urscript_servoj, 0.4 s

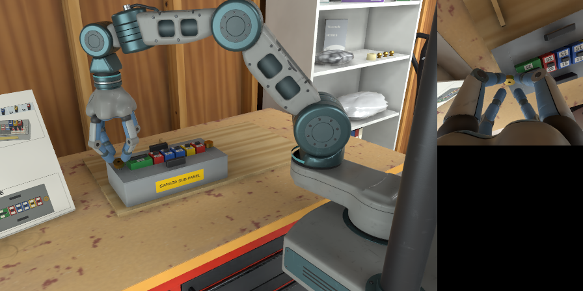R joints -6 -39 33 70 1 77 -153, 549 344 123, 0 -1 -100, -95 -31 1, 30, tips 0 -24 157, 24 0 158, 0 24 157, -25 0 158. Torso joints 577. Base. Camera -246 622 476, 75 -54 -39, -59 -81 -1
servoj([-0.1040, -0.6882, 0.5812, 1.2164, 0.0093, 1.3517, -2.6721])
rq_move(208)
set_thumb([0.000, -0.024, 0.157])
set_index([0.024, 0.000, 0.158])
set_middle([0.000, 0.024, 0.157])
set_ring([-0.025, 0.000, 0.158])
set_torso([0.577])
set_base([0.000, 0.000, 0.0000])

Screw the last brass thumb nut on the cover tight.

servoj([-0.0938, -0.6920, 0.5779, 1.2201, -0.0161, 1.3450, -2.7106])
rq_move(214)
set_thumb([0.000, -0.019, 0.157])
set_index([0.020, 0.000, 0.158])
set_middle([0.000, 0.020, 0.157])
set_ring([-0.020, 0.000, 0.158])
set_base([0.000, 0.000, -0.0005])
